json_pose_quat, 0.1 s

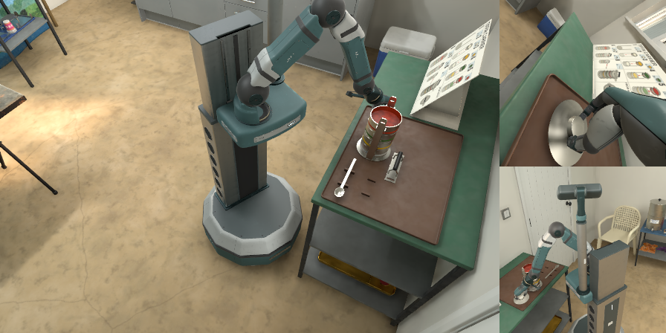R 266 501 829, 34 2 -94, -4 100 1, 22, tips 14 19 125, 15 70 126, 6 43 73. Base. Camera 844 -477 1841, -53 30 -79, 54 84 -4
{"arm": {"position": [0.266, 0.501, 0.829], "rotation": [0.175, -0.020, 0.984, 0.007], "gripper": 0.022, "thumb": [0.014, 0.019, 0.125], "index": [0.015, 0.070, 0.126], "middle": [0.006, 0.043, 0.073]}, "base": [0.000, 0.000, 0.000]}

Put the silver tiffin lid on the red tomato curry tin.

{"arm": {"position": [0.267, 0.500, 0.830], "rotation": [0.174, -0.020, 0.985, 0.005], "gripper": 0.006, "thumb": [0.016, 0.036, 0.121], "index": [0.017, 0.056, 0.122], "middle": [0.006, 0.043, 0.070]}}
